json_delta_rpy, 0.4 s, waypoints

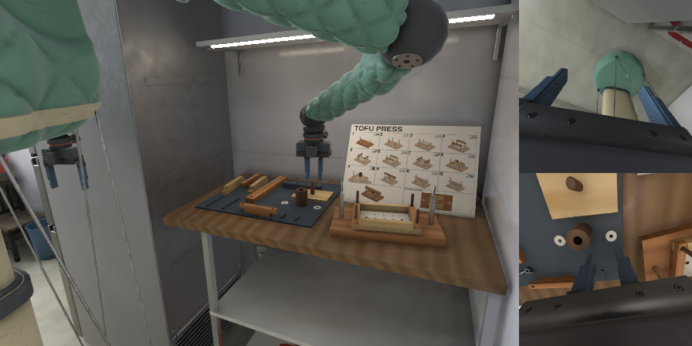R 663 -510 923, 0 0 -100, -9 -100 0, 30. L 366 228 965, 0 0 -100, 0 -100 0, 110. Base. Camera -424 -631 1265, 92 27 -28, 26 -96 -5

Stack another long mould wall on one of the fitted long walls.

{"right": {"position": {"x": 74.7, "y": 126.0, "z": -26.6}, "rotation": {"roll": -0.1, "pitch": -0.2, "yaw": -2.2}}, "left": {"position": {"x": 0.2, "y": 0.5, "z": -0.3}}}
